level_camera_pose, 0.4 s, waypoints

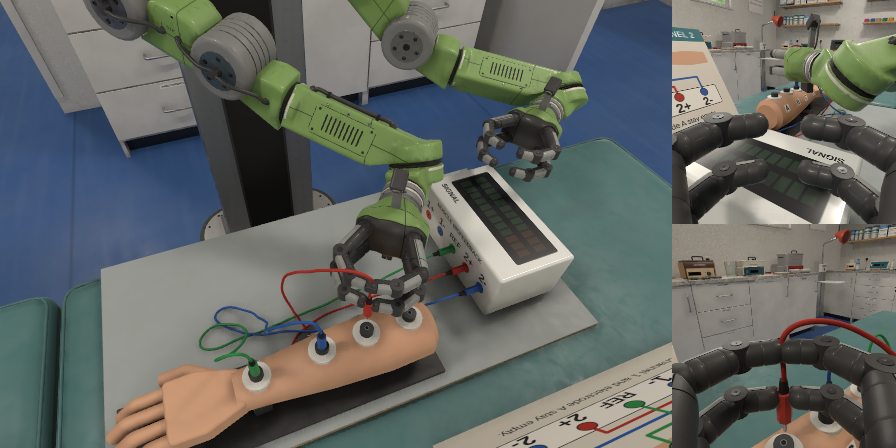R 35 422 245, -33 0 -94, -94 0 33, 0, tips 18 -6 128, 18 4 129, -18 10 129, -18 -11 129. L 268 453 519, -63 -3 -78, -78 0 63, 20, tips 18 18 130, 18 -18 131, -18 -18 131, -18 18 131. Base. Camera 612, 0 76 65, 100 0 0
R509605311467500406406500533000t500500500i500500500m500500500r500500500 L567613380437497422422500563020t500500500i500500500m500500500r500500500 B500500500

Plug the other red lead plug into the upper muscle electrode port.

R509608311467498406406500533000t500516488i500475479m500474480r500526481 L567613380437498422422500563020t500501500
